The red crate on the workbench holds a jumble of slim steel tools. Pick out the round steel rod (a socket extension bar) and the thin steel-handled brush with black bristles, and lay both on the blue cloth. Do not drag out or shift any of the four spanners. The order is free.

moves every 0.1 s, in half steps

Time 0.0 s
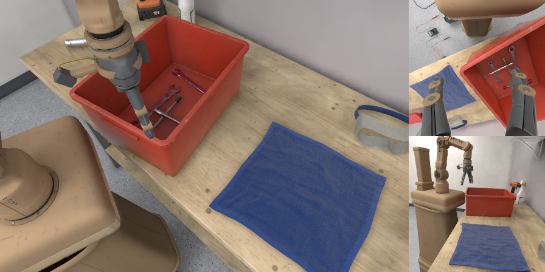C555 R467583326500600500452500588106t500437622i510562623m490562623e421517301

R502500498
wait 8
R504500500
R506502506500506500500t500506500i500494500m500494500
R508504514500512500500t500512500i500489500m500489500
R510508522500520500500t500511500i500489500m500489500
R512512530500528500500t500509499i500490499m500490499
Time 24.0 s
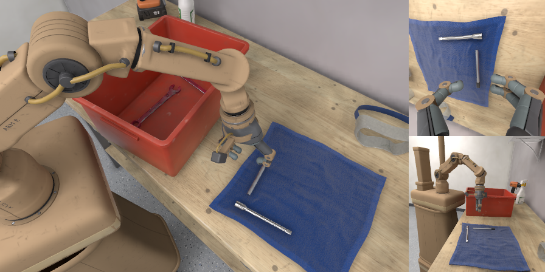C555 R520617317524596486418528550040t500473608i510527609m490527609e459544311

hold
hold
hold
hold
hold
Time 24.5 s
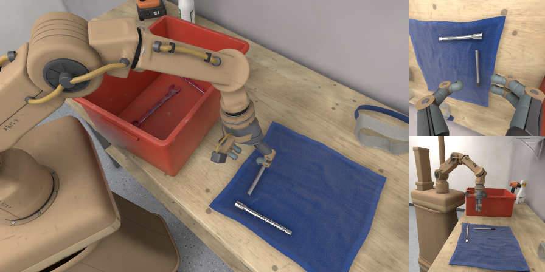C555 R520617317524596486418528550040t500473608i510527609m490527609e459544311

hold
hold
hold
hold
hold
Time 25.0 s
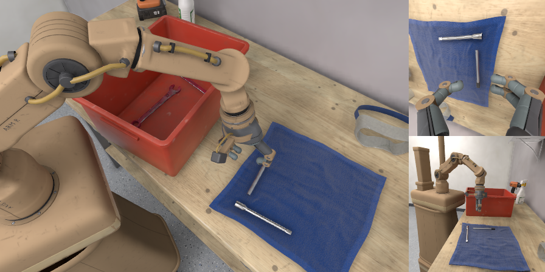C555 R520617317524596486418528550040t500473608i510527609m490527609e459544311

done
